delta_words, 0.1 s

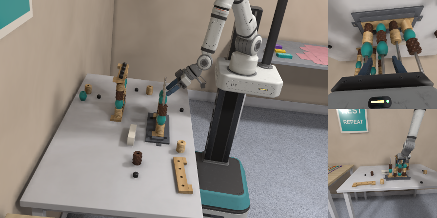R 112 714 1587, -67 75 1, -1 1 -100, 57. Base. Camera 916, 6 46 89, 99 -12 0

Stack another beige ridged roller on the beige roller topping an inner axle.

R right 25 up 10 away 15 tipaway 1 cw 1
